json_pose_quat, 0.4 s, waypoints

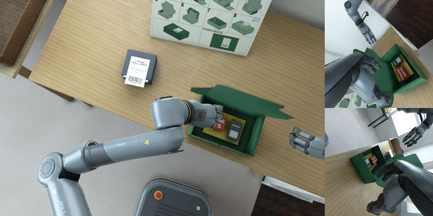R 566 -286 939, 40 11 -91, -14 99 5, 70, tips 17 4 123, 28 90 124, 6 90 125, -16 90 121. L 526 95 1033, 29 7 -96, -12 99 4, 70, tips 17 -3 124, 27 -90 125, 6 -90 125, -16 -90 121. Base. Camera 381 167 1888, 15 5 -99, 30 -95 0
{"right": {"position": [0.566, -0.286, 0.939], "rotation": [0.210, -0.065, 0.975, 0.041], "gripper": 0.070, "thumb": [0.017, 0.004, 0.123], "index": [0.028, 0.090, 0.124], "middle": [0.006, 0.090, 0.125], "ring": [-0.016, 0.090, 0.121]}, "left": {"position": [0.526, 0.095, 1.033], "rotation": [0.146, -0.057, 0.987, 0.028], "gripper": 0.070, "thumb": [0.017, -0.003, 0.124], "index": [0.027, -0.090, 0.125], "middle": [0.006, -0.090, 0.125], "ring": [-0.016, -0.090, 0.121]}, "base": [0.000, 0.000, 0.000]}

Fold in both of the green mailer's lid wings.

{"right": {"position": [0.589, -0.274, 0.948], "rotation": [0.234, -0.240, 0.941, 0.035], "index": [0.027, 0.090, 0.124], "middle": [0.006, 0.091, 0.125], "ring": [-0.017, 0.091, 0.121]}, "left": {"position": [0.555, 0.141, 1.010], "rotation": [0.199, 0.158, 0.967, 0.001], "ring": [-0.017, -0.091, 0.121]}}
